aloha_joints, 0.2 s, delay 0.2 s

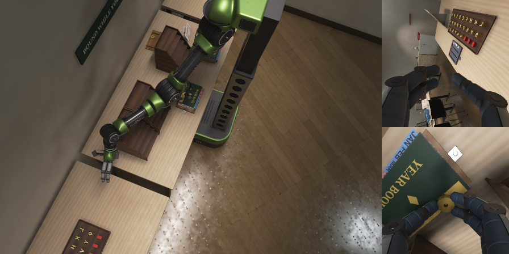R joints -74 33 41 16 -109 25, 190 260 84, 2 0 -100, 65 76 1, 17, tips 0 -18 145, 12 16 146, -12 15 145. L joints 59 38 55 -18 -71 47, 358 924 300, -19 91 -37, 13 -35 -93, 18, tips 0 18 146, 12 -17 147, -12 -17 147. Torso joints 836. Base. Camera -12 1059 1723, 5 -35 -94, -94 -33 7
[1.035, 0.670, 0.965, -0.314, -1.247, 0.819, 0.14, 0.000, 0.018, 0.146, 0.012, -0.017, 0.147, -0.012, -0.017, 0.147, -1.296, 0.572, 0.710, 0.273, -1.909, 0.439, 0.13, 0.000, -0.018, 0.145, 0.012, 0.016, 0.146, -0.012, 0.015, 0.145, 0.836, 0.000, 0.000, 0.000]

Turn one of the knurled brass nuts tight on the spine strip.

[1.035, 0.672, 0.960, -0.314, -1.246, 0.819, 0.14, 0.000, 0.018, 0.146, 0.012, -0.017, 0.147, -0.012, -0.017, 0.147, -1.211, 0.352, 1.064, 0.684, -1.545, 1.360, 0.02, 0.000, -0.008, 0.141, 0.012, 0.008, 0.143, -0.012, 0.010, 0.144, 0.836, 0.000, 0.000, 0.000]
